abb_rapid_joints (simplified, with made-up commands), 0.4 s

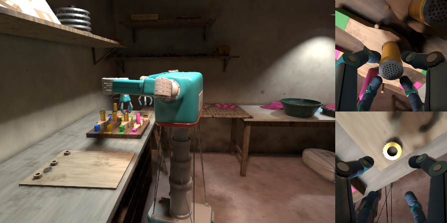R joints 64 82 -63 116 -88 83 26, 401 -362 138, 0 1 -100, -93 -37 0, 67, tips 0 -40 124, 40 0 123, 0 40 123, -40 0 123. L joints 92 17 -75 81 -88 87 79, 427 -38 148, 0 -1 -100, 100 -4 0, 43, tips 0 28 123, 28 0 122, 0 -28 123, -28 0 122. Torso joints 473. Base. Camera -246 1202 499, 26 -93 -25, -96 -27 -1
T_ROB_R: MoveAbsJ [63.6,82.1,-63.4,115.8,-87.8,83.2,26.2], v10, fine, tool0;
T_ROB_R: g_MoveTo 66.9;
T_ROB_R: Set_thumb [0.0,-40.3,123.5];
T_ROB_R: Set_index [40.4,0.0,123.5];
T_ROB_R: Set_middle [0.0,40.0,123.2];
T_ROB_R: Set_ring [-39.6,0.0,123.4];
T_ROB_L: MoveAbsJ [91.9,17.1,-75.4,81.0,-88.4,87.1,79.4], v10, fine, tool0;
T_ROB_L: g_MoveTo 43.0;
T_ROB_L: Set_thumb [0.0,28.1,122.6];
T_ROB_L: Set_index [28.0,0.0,122.3];
T_ROB_L: Set_middle [0.0,-28.2,122.7];
T_ROB_L: Set_ring [-28.0,0.0,122.4];
Set_torso [472.7];
Set_base [0.0,0.0,0.0];

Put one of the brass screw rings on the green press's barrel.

T_ROB_R: MoveAbsJ [57.1,77.3,-66.8,111.4,-95.9,76.5,21.2], v200, fine, tool0;
T_ROB_R: g_MoveTo 66.8;
T_ROB_R: Set_thumb [0.0,-40.1,123.6];
T_ROB_R: Set_index [40.1,0.0,123.6];
T_ROB_R: Set_middle [0.0,40.0,123.6];
T_ROB_R: Set_ring [-39.3,0.0,123.5];
T_ROB_L: MoveAbsJ [93.4,19.2,-74.2,82.9,-86.7,89.0,79.7], v60, fine, tool0;
T_ROB_L: g_MoveTo 45.0;
T_ROB_L: Set_thumb [0.0,29.4,123.6];
T_ROB_L: Set_index [29.0,0.0,123.3];
T_ROB_L: Set_middle [0.0,-28.6,122.7];
T_ROB_L: Set_ring [-30.1,0.0,123.1];
